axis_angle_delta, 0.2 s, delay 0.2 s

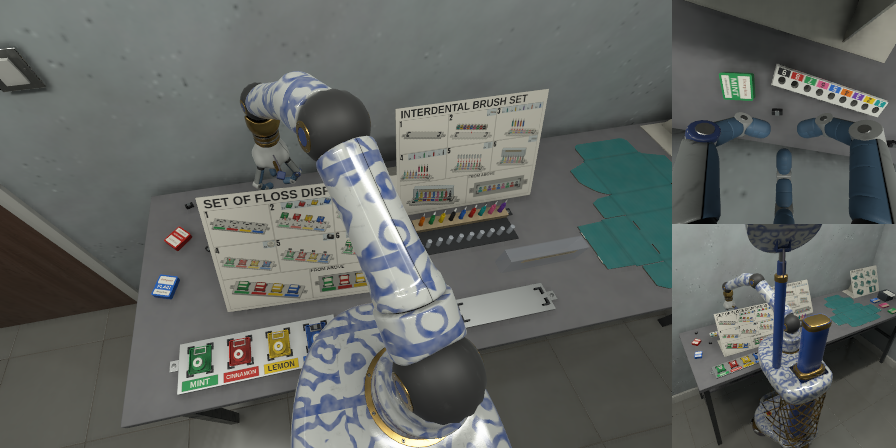R 618 194 113, -1 0 -100, 29 96 0, 33, tips 0 -25 133, 21 12 133, -21 12 132. Base. Head -10 57. Camera 10 139 799, 54 -10 -83, -17 -98 0

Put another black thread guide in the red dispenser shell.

position: 2.8 -0.8 -6.6; rotation: 0.28 -0.65 0.71 1.1; gripper: 3.3; thumb: 0.0 0.0 0.0; index: 0.0 0.0 0.0; middle: 0.0 -0.1 0.0
base: 0.0 0.0 0.0
